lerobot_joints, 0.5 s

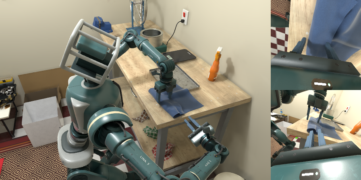R joints 71 70 -82 91 -4 73 -130, 434 -213 927, -8 100 1, 87 7 49, 14. L joints 121 12 -106 95 -60 79 -4, 401 -14 920, -1 -1 -100, 99 16 -1, 66. Torso joints 245. Base. Camera -39 -773 1647, 27 75 -61, 94 -34 -1
{"right_j1.pos": 70.6, "right_j2.pos": 69.5, "right_j3.pos": -81.9, "right_j4.pos": 91.5, "right_j5.pos": -3.6, "right_j6.pos": 73.0, "right_j7.pos": -130.1, "right_grip.pos": 13, "left_j1.pos": 120.6, "left_j2.pos": 11.7, "left_j3.pos": -105.6, "left_j4.pos": 95.3, "left_j5.pos": -60.0, "left_j6.pos": 79.5, "left_j7.pos": -4.4, "left_grip.pos": 60, "t1.pos": 244.9, "forward.pos": 0.0, "left.pos": 0.0, "turn_left.pos": 0.0}

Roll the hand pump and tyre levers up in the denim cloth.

{"right_j1.pos": 70.6, "right_j2.pos": 69.3, "right_j3.pos": -81.9, "right_j4.pos": 91.2, "right_j5.pos": -3.6, "right_j6.pos": 73.1, "right_j7.pos": -130.1, "right_grip.pos": 13, "left_j1.pos": 119.3, "left_j2.pos": 11.6, "left_j3.pos": -106.6, "left_j4.pos": 96.0, "left_j5.pos": -61.3, "left_j6.pos": 78.1, "left_j7.pos": -3.9, "left_grip.pos": 60, "t1.pos": 244.7, "forward.pos": 0.1, "left.pos": -0.1, "turn_left.pos": 0.0}
